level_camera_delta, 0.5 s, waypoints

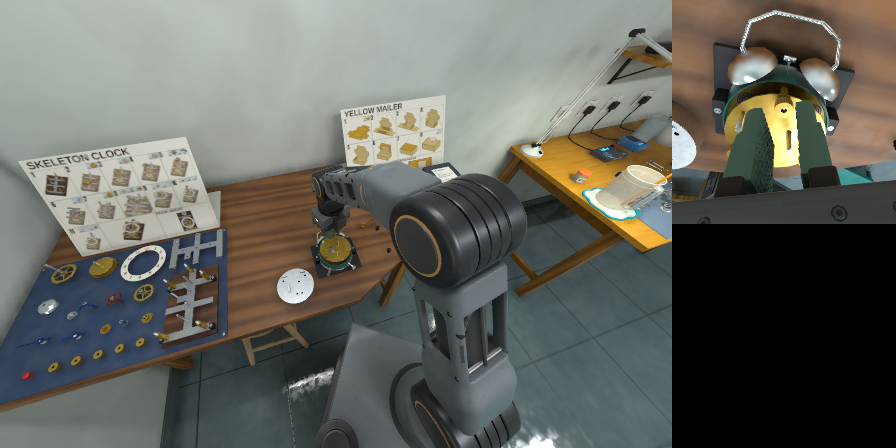R -13 547 403, 0 100 0, 78 0 63, 20. Base. Head 17 52. Camera 643, 0 79 61, 100 0 0

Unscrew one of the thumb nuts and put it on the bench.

R500524500500500500480 B500500500
